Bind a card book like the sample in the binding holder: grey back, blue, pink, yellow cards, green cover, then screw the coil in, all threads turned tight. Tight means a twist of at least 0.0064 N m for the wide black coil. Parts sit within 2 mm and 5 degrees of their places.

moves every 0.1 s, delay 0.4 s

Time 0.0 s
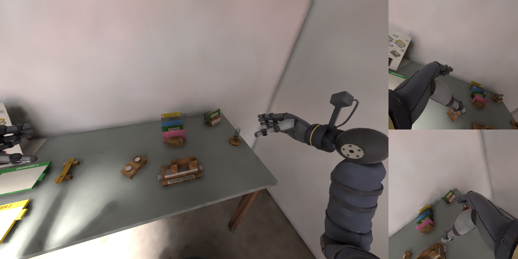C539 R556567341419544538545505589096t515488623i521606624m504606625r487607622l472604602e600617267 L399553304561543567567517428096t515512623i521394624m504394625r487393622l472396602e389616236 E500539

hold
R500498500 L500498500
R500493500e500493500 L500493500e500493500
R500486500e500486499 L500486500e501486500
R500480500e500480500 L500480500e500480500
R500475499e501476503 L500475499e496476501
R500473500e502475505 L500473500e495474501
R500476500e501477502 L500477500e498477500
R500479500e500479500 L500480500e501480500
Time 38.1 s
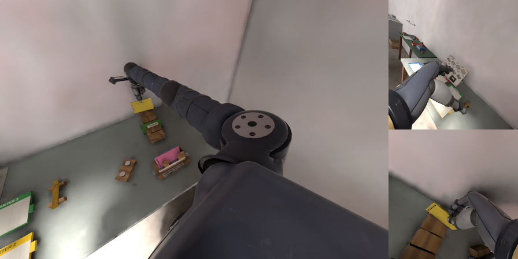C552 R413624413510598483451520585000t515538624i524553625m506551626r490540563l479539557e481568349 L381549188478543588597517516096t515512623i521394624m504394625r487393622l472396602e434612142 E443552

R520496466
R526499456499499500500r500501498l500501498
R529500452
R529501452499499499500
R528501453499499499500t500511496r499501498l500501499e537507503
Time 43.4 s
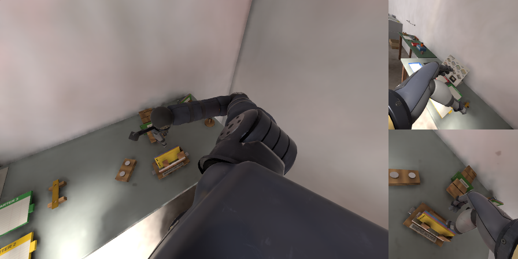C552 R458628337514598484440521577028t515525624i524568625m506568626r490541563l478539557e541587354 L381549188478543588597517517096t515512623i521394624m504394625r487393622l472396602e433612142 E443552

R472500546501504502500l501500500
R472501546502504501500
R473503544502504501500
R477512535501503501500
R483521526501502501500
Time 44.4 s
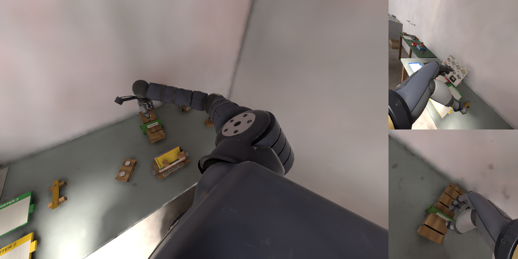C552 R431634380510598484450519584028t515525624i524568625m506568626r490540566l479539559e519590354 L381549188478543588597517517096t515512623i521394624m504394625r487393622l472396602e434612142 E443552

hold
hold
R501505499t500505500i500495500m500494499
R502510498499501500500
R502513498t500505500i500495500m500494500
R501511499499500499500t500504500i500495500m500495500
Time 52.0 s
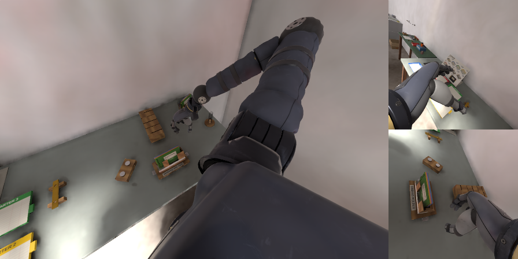C552 R486628352509599491401510507044t514517624i523576625m506576625r490540566l479539560e568529350 L381549188478543588597517517096t515512623i521394624m504394625r487393622l472396602e434612142 E443552

R523500525499471504500
R524500527500468504500
R524500528500468504500
R525500528500468503500
R526501528501468503500
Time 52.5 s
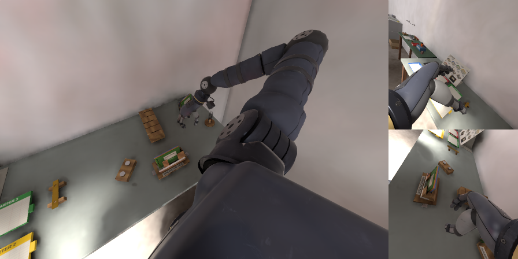C552 R495628363507600493405504469044t514517624i523576625m506576625r490540566l479539560e573537348 L381549188478543588597517516096t515512623i521394624m504394625r487393622l472396602e433612142 E443552

R526500529501468502500
R526501528501468502500
R525501528501468502500
R525501528502468501500
R525501528502468501500
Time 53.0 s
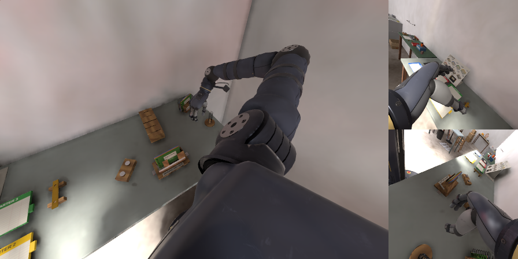C552 R508627378503600496438499422044t514517624i523576625m506576625r490540566l479539560e569547352 L381549188478543588597517516096t515512623i521394624m504394625r487393622l472396602e433612142 E443552

R523505526502471501500
R519512521502476500500
R513516514502483499500
R506517507501491499500
R502514502
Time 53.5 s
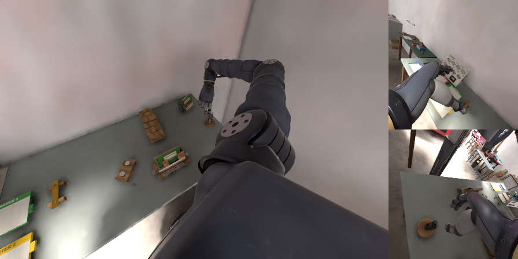C552 R521628393499600499489499401044t514517624i523576625m506576625r490540566l479539560e560559357 L381549188478543588597517516096t515512623i521394624m504394625r487393622l472396602e433612142 E443552

hold
hold
R500500500
hold
hold
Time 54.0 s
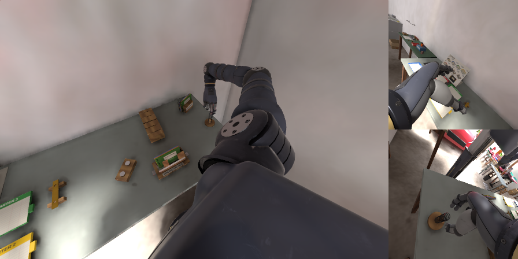C552 R524635397500600499505499400044t514517624i523576625m506576625r490540566l479539560e555564358 L381549188478543588597517516096t515512623i521394624m504394625r487393622l472396602e433612142 E443552

hold
R500505500t501505500i500496500m500495500
R500510499
R500513499t500505500i500496500m500495500
R500512500t500504500i500496500m500495500
R500508500t500504500i500496500m500495500
R500504500t500504500i500496500m500495500
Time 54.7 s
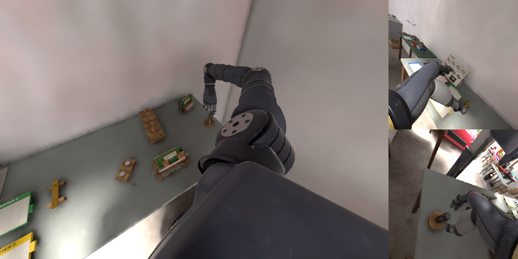C552 R524637397500600500505500400039t515520624i523574625m506573625r490540566l479539560e554565358 L381549188478543588597517516096t515512623i521394624m504394625r487393622l472396602e433612142 E443552

Rt500504500i500496500m500495500
Rt500504500i500496500m500495500
Rt500504500i500496500m500495500
Rt500505500i500496500m500494500
Rt500499500i500496500m500500499
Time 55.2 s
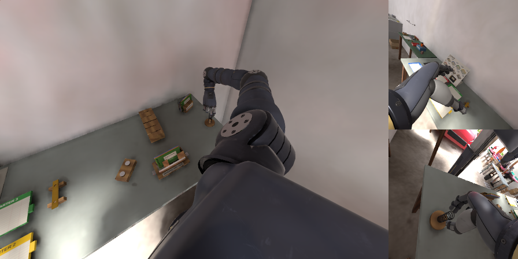C552 R524641397500600500505500400026t515526624i523568625m506566625r490540566l479539560e553567358 L381549188478543588597517516096t515512623i521394624m504394625r487393622l472396602e433612142 E443552

R500499500i500495500
R500491500t500507498i500499499m500496498
R500481500t501513497i500499499m500493498r500500497l500500498
R501468500t501510498i500500499m500495499
R500459499t501509498i499497499m500495499r500500497l501500497
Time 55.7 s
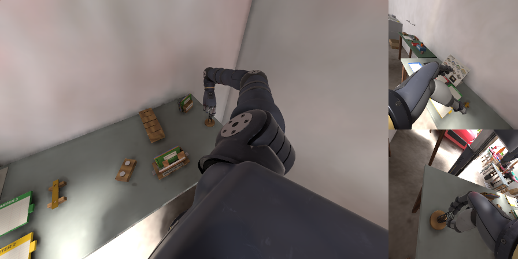C552 R524641397500600500505500400020t515527625i524563625m506562626r490540566l479539560e553567358 L381549188478543588597517516096t515512623i521394624m504394625r487393622l472396602e433612142 E443552

R498453498500499500500t500509498i499496499m500494498r500500497
R494452494499497500500r500500497l501500498
R483462484498496499500t500510497m500493497r500500497l500500498
R471476473498495498500t500511497i499496499r500500497l500500498
R464489466497495498500t500513497i499495499m499492497l500500498
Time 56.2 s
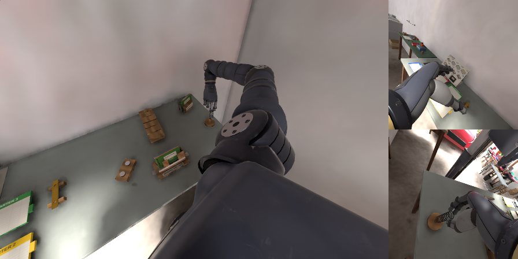C552 R524626397500600500506500400018t516529624i524563625m506561626r490540563l479539557e558559357 L381549188478543588597517516096t515512623i521394624m504394625r487393622l472396602e433612142 E443552

R461497464496495498500r500501497l500501498e492503503
R460500464496495499500l500501498
R460500464496495499500l500501498
R461501464496495499500
R461501464496495499500r499501499l500501499
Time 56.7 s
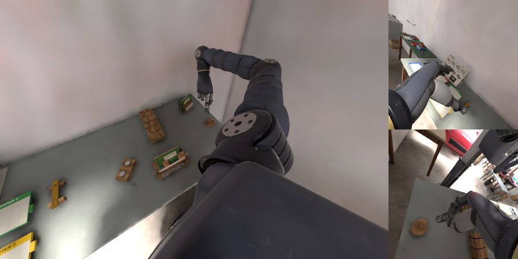C552 R512612384503600497514497401017t516530624i524563625m506561626r490540559l479540554e558557357 L381549188478543588597517517096t515512623i521394624m504394625r487393622l472396602e433612142 E443552

R461500464496495499500
R461500464496495498500
R461500464496495499500r500502499
R461500464496495499500e467509504
R462500464496495499500e465507503
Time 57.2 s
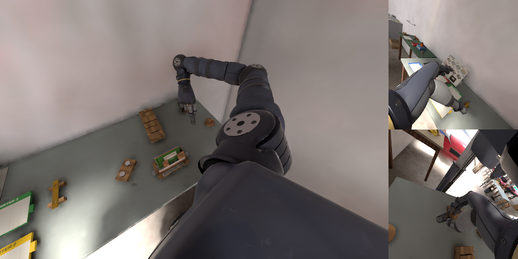C552 R491613364506599491523490403017t516530625i524563625m506561626r490541556l478541551e547565360 L381549188478543588597517517096t515512623i521394624m504394625r487393622l472396602e434612142 E443552

R462500464496495499500e463505502
R461500463496495499500e461504500
R461500464496496499500e459505498
R462501464496496499500
R464501467497497499500
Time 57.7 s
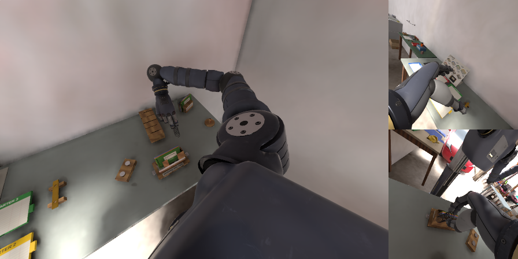C552 R471612345510598485532482407017t516530625i524563625m506561626r490543556l478542551e528571362 L381549188478543588597517517096t515512623i521394624m504394625r487393622l472396602e434612142 E443552

R473504474497498500500
R484507482498500500500
R494506491
hold
hold
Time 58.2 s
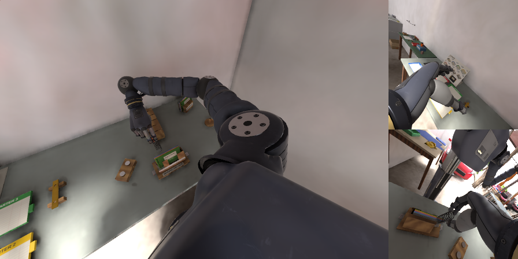C552 R451612326514597480538476411017t516530625i524563625m506561626r490543556l478542551e508575358 L381549188478543588597517517096t515512623i521394624m504394625r487393622l472396602e434612142 E443552

hold
hold
R500504499499501501500
R500508499497502502500
R501508499
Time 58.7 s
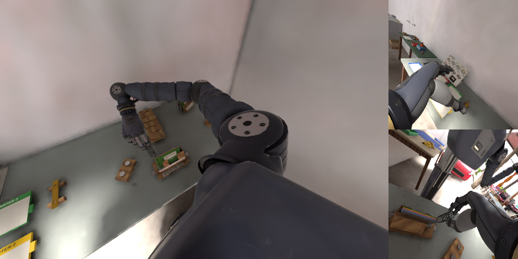C552 R448614322514597478538475411017t516530625i524563625m506561626r490543556l478542551e506576357 L381549188478543588597517516096t515512623i521394624m504394625r487393622l472396602e433612142 E443552

R501505500499501501500
R501504499
R500503499500501500500
R500502499502506498500t500512497m500491496
R500501500503513496500
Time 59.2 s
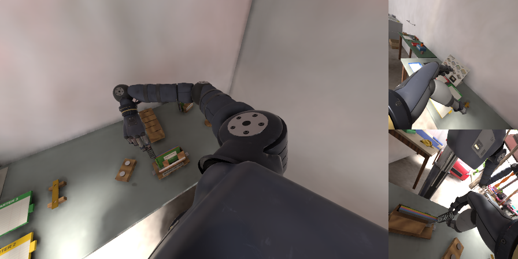C552 R448617322512596475536473411017t515530625i524563625m506561626r490543556l478542551e508578357 L381549188478543588597517516096t515512623i521394624m504394625r487393622l472396602e433612142 E443552

R501501500503516495500
R501501500503517495500
R501501500504517495500e514494504
R501501500504519494500
R501501500505530492500
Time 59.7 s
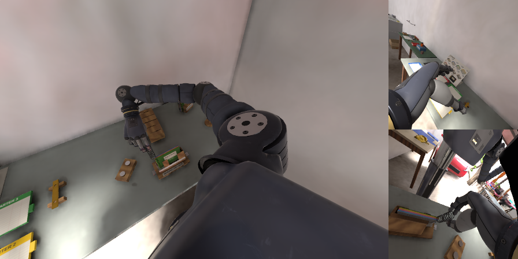C552 R449618322512596477524474406017t515529625i524563625m506560625r490543556l478542551e511578358 L381549188478543588597517516096t515512623i521394624m504394625r487393622l472396602e433612142 E443552

R501501500506542491500
R501501500507549490500
R501501500507550489500
R501501500506548489500e536480502
R501502499506546490500
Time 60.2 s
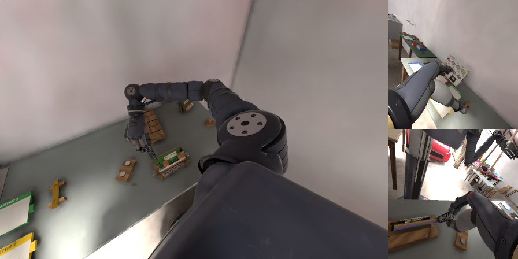C552 R449619322515597479479482404017t515529625i524562625m506560625r490543556l478542551e524575361 L381549188478543588597517516096t515512623i521394624m504394625r487393622l472396602e434612142 E443552

R501501499507545491500
R501501499506543491500
R501501499506542491500
R500501499506542491500e495505500
R500502499506542490500
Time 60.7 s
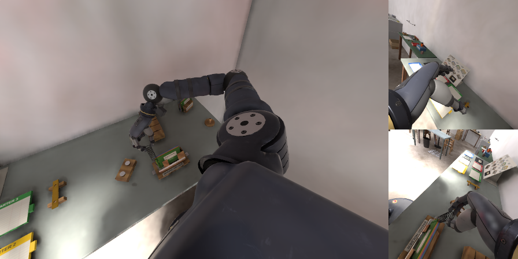C552 R449619322515597478411503455017t515529625i524562625m506560625r490543556l478542551e541566362 L381549188478543588597517516096t515512623i521394624m504394625r487393622l472396602e433612142 E443552

R500502500506545489500
R499501500507548489500
R499502499508550488500
R499502499508551488500e443517495
R500501499508551488500e442503495
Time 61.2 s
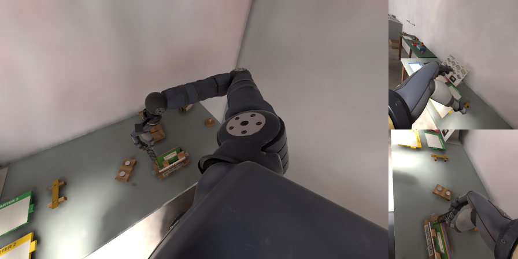C552 R449619321514596478407521531017t515529625i524562625m506560625r490543556l478542551e536568362 L381549188478543588597517516096t515512623i521394624m504394625r487393622l472396602e433612142 E443552

R500501499507550487500e442485495
R500501499507550487500e445471495
R500501500508550487500e451464494
R501501500508550487500e458463492
R501501500507547488500e465466490
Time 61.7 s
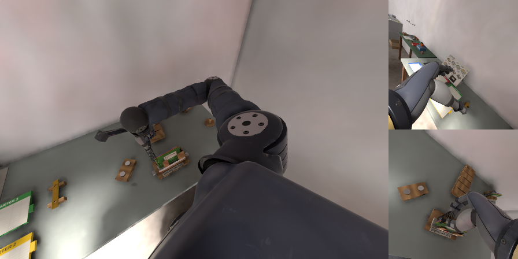C552 R449620321513597478474525593017t515529625i523562625m506560625r490543556l478542551e509572360 L381549188477543588597517517096t515512623i521394624m504394625r487393622l472396602e434612142 E443552

R500501500505534492500e479477493
R500501500502519496500e488486495
R501501500501511498500
R501500500501509498500e495490498
R500501499501509497500e491481496 Le501501501
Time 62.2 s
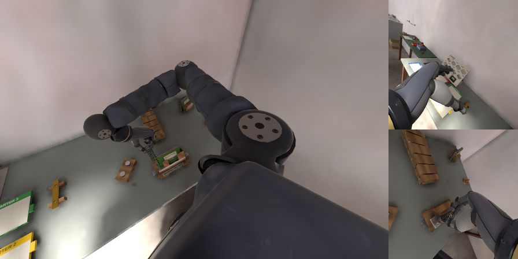C552 R449620321514597479559509580017t515529625i523562625m506560625r490543556l478542551e489555356 L381549188477543588597517517096t515512623i521394624m504394625r487393622l472396602e434612142 E443552

R499502496500508497500e482458488
R499501499501509498500e479442481
R500500502502511498500e483452481
R501500502501511498500e488472485
R501501501501509498500e490480487
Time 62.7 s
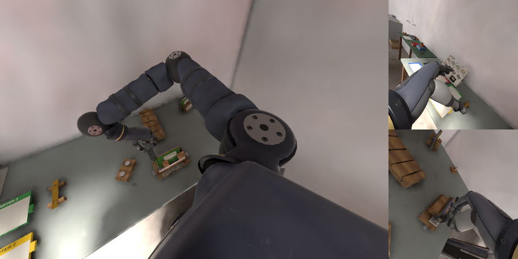C552 R449620321515597478575504566017t515529625i523562625m506560625r490543556l478542551e484544353 L381549188477543588597517517096t515512623i521394624m504394625r487393622l472396602e433612142 E443552

R500501501501506499500
hold
hold
hold
hold
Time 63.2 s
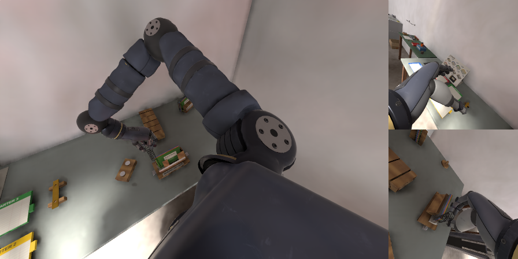C552 R449620321514597479585499552017t515529625i523562625m506560625r490543556l478542551e478528345 L381549188478543588597517517096t515512623i521394624m504394625r487393622l472396602e433612142 E443552

R500500500500499500500t499507498i500498499m500496498
R500500500500498500500t500501500i500499500m500499500
R500500500499495501500t500499500i500501500m500501500
R500500500498490502500t500498500i500503500m500503500e501495499
R501500500496474506500t500497500i500504500m500504500
R501500500494456510500t500494500i500507500m500509500r500499502l500499501e517496510
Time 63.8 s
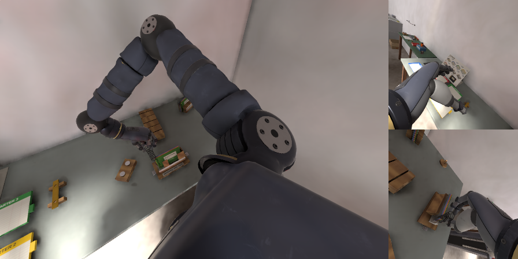C552 R449620321514597479585499552018t515528625i524563625m506561625r490543556l478542551e478528345 L381549188478543588597517516096t515512623i521394624m504394625r487393622l472396602e433612142 E443552

R501500499492447512500t500496499i500505500r500498504l501498503e528509521
R501500500492446513500r500497505l501498505e538516527
R500500501492446513500t500500499m500501500r500499506e543515526
R500500501493446513500t500501500
R500500500492446513500r500501503l500500502e558514522
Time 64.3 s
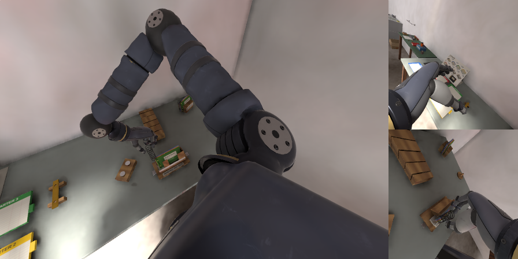C552 R449620321515596478542514590032t515523625i524569625m506569625r490542558l478540552e485527350 L381549188478543588597517516096t515512623i521394624m504394625r487393622l472396602e434612143 E443552

R500500499492446513500r500500502
R501499500493446513500r500500502l500500502e568526514
R501499501493448512500
R501501502493454511500r500499501l500500502
R500501502494461509500r500499501
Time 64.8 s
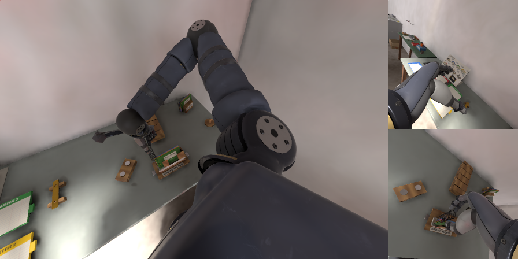C552 R449620321514596478445527579032t515523624i524570625m506570625r490541564l478539557e512535362 L381549188478543588597517516096t515512623i521394624m504394625r487393622l472396602e433612142 E443552

R499501501494465508500
R499500501495466508500e513499499
R499500502495468508500e508503500
R500500502495469507500e506514501
R500501501495468507500e501524501
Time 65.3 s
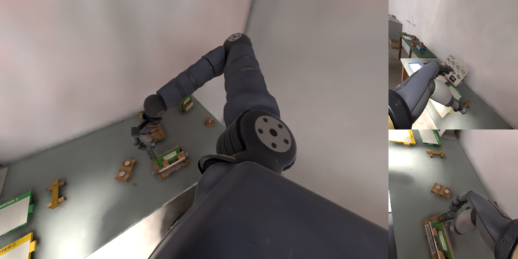C552 R449620321515597478402517510032t515523624i524570625m506570625r490540566l478539560e534542364 L381549188478543588597517516096t515512623i521394624m504394625r487393622l472396602e433612142 E443552

R500500500495465508500
R500499500495462509500
R499499500494458510500
R500501499493452511500
R500500499492447512500e459512500
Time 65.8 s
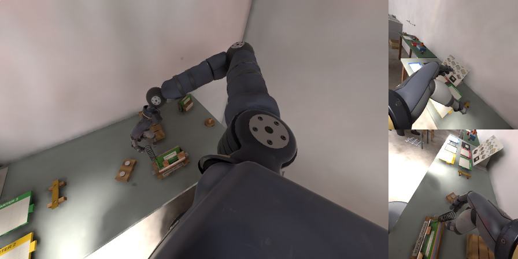C552 R449619321515597478412503452032t515523624i524570625m506570625r490540566l478539560e535548364 L381548188477543588597517517096t515512623i521394624m504394625r487393622l472396602e433611142 E443552

R499500500492445513500
R499500500492445513500
R500500499492445512500e451507491
R500500500493445512500
R500500500493445512500e454502486
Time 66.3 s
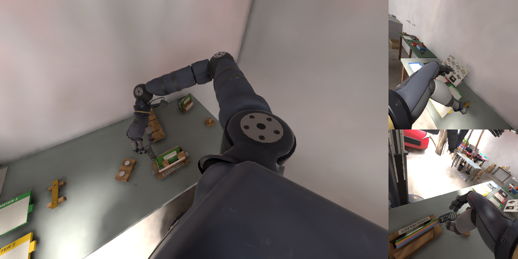C552 R449619321514597479483481403032t515523624i524570625m506570625r490540566l478539560e517556364 L381549188478543588597517517096t515512623i521394624m504394625r487393622l472396602e433611142 E443552

R500501500495455510500
R500500501498476505500
R501501501500492501500
hold
hold
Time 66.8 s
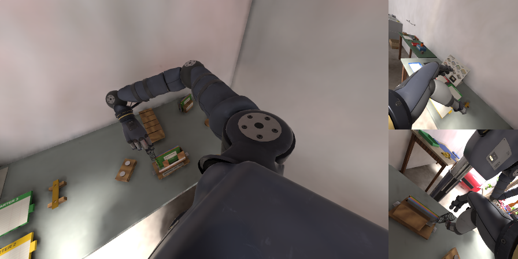C552 R449620321514596477572475435032t515523624i524570625m506570625r490540566l478539560e496560358 L381550188478543588597517517096t515512623i521394624m504394625r487393622l472396602e434612143 E443552

hold
hold
R500500500501501500500t500505500i500495500m500495500
R500500500501502500500
R500500500501504499500i500495500m500495500
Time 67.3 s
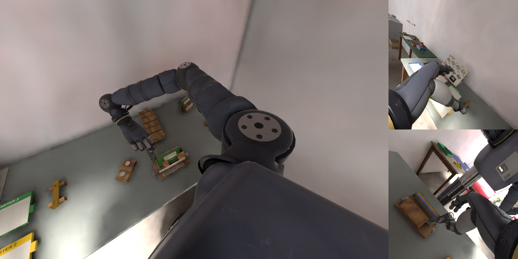C552 R449621321514596478576475441032t515523624i524570625m506570625r490540566l478539560e494560357 L381550188478543588597517516096t515512623i521394624m504394625r487393622l472396602e434612143 E443552

R500500500501509498500t500504500i500495500m500495500
R500501500504527494500t500504500i500495500m500495500e518498507
R501501500506545490500t500499500i500499500m500495500
R501501500507553489500t500504499i499499499m500499499e543495513
R501501501508555488500t501510497i499498499m500498498r500501498l501500498
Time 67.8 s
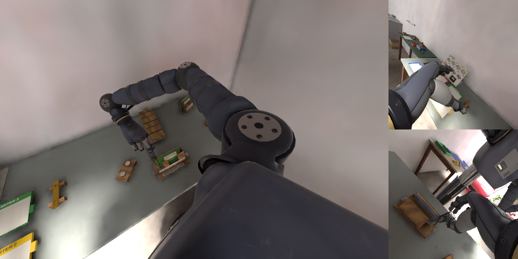C552 R449621321514597479572475435021t515528624i524564625m506564625r490540566l478539560e495560358 L381550188478543588597517516096t515512623i521394624m504394625r487393622l472396602e434612143 E443552

R501501500508555488500t501514496i499495498m500497498r500500497
R501500499507555488500t501512497r500500497l501500497e552488506
R501500500507554489500m500495498r500500497
R500500500507553489500r500500497l501500497
R500500499507546490500r500500497e530483499
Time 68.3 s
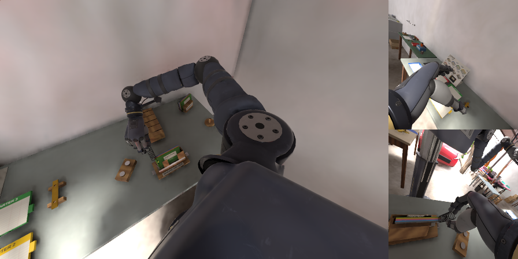C552 R449620321515597479487481403019t515530624i523563625m506563625r490540564l479539558e516556363 L381549188478543588597517516096t515512623i521394624m504394625r487393622l472396602e433611142 E443552

R500500499505538492500
R500500499505534493500r500500497l500500498
R501501499505533493500e507487498
R500500499504532493500
R500500499504532493500r499501498l500501498e502501500
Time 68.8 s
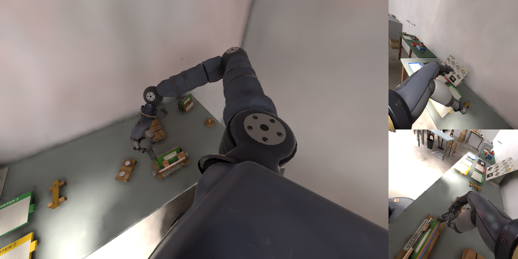C552 R449622321514597479415501448018t515530624i524563625m506563625r490540560l479539555e534550364 L381550188478543588597517516096t515512623i521394624m504394625r487393622l472396602e434613143 E443552

R500500500505532492500e498510501
R500501501505535492500
R499501501505538492500r500502499l500501499
R499501500506542491500
R499501499507548489500
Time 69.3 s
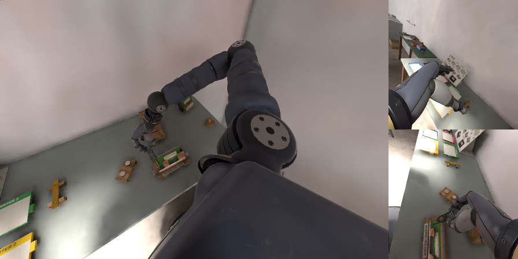C552 R450621321515597479401516504018t515530624i524563625m506563625r490541557l479540552e536547364 L381549188478543588597517516096t515512623i521394624m504394625r487393622l472396602e433612142 E443552

R499501499508553488500e441496498
R499501500508555487500
R499501500508556487500
R500501500508556487500e444503486 Le500500500
R500501499508555486500e451496484
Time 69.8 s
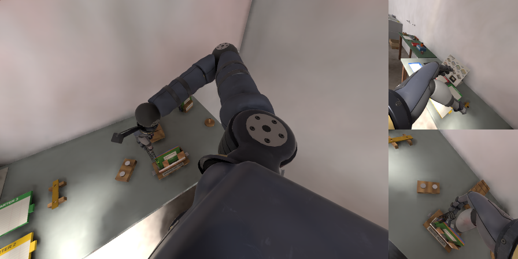C552 R449621321514597478440526575018t515530624i524563625m506563625r490542556l478541551e517548364 L381549188477543588597517517096t515512623i521394624m504394625r487393622l472396602e433612142 E443552

R500501499508555486500e453482480
R500500499507550487500e464477482
R500500500505537491500e475482485
R500500500504526494500
R501500500503521495500e489489492
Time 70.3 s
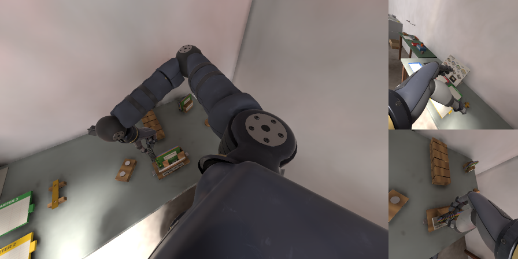C552 R449622321513597478538515591018t515530624i524563625m506563625r490542556l478541551e490545356 L381549188478543588597517517096t515512623i521394624m504394625r487393622l472396602e433612142 E443552

R501501499502520495500e481465481
R500500500502519496500e477456474
R499500501502512497500e486472482
R499500500501505499500
hold
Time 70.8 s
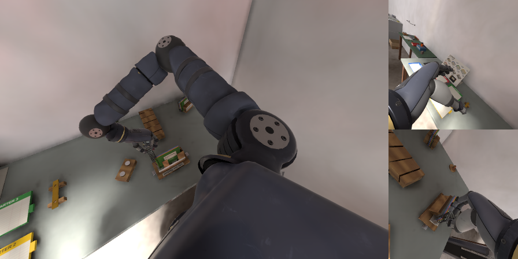C552 R449622320514597478580502560018t515530624i524563625m506563625r490542556l478541551e480534348 L381549188477543587597517517096t515512623i521394624m504394625r487393622l472396602e433612142 E443552

hold
R501500501
hold
hold
hold
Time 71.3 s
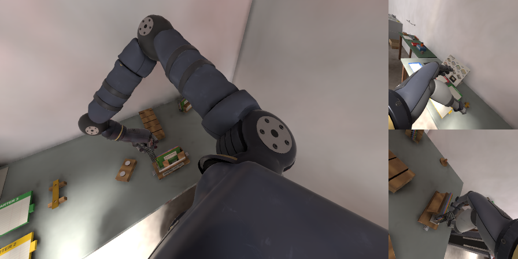C552 R449622320514597478586499551018t515530624i524563625m506563625r490542556l478541551e476528344 L381549188478543588597517516096t515512623i521394624m504394625r487393622l472396602e433612142 E443552

R500500500500499500500t501508498i500496499m500496499r500501500
R500500500499497500500t500503500i500499500m500499500r500501500
R500499500499495501500t500499500i500501500m500501500r500499500
R500500500499491502500t500498500i500502500m500502500r500499500
R500500500496474506500t500497500i500503500m500503500
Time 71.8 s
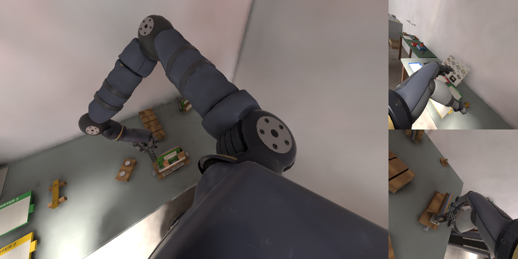C552 R449622321514597479586499551018t515530624i524563625m506563625r490543556l478541551e476528344 L381549188478543588597517516096t515512623i521394624m504394625r487393622l472396602e433612142 E443552

R501500500494456510500t500496500i500504500m500504500e518500513
R501500500492447512500m500504500e530510523
R501500500492446513500i500503500m500503500r500500503l500499501e538516527
R501500501492446513500t500499500m500502500r500499504l500498505e543512525
R500500500493446513500t500499500r500498507e548514524
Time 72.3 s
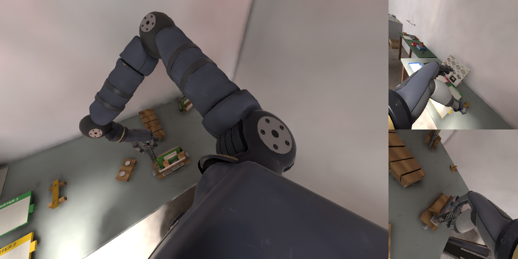C552 R449622321514597478560509579026t515526624i524567625m506567625r490542556l478541551e480527347 L381549188478543588597517516096t515512623i521394624m504394625r487393622l472396602e434612143 E443552

R500500499493445513500i500501500
R500500500492445513500r500500504l500501503e566522520
R501499501492447512500r500500502l500501503
R501500502493449512500r500500502l501500502
R500500501493454511500l501500501e547507502
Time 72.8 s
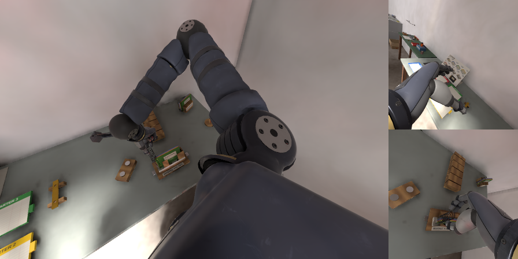C552 R449622320514597478462526589031t515524624i524570625m506570625r490540563l478539556e504534360 L381549188478543588597517516096t515512623i521394624m504394625r487393622l472396602e434612142 E443552

R500501501494460509500l501500501
R499500501494464508500l500499501e521500499
R499500501495467508500
R500500502495470508500e510506500
R500501501496471507500e508517501
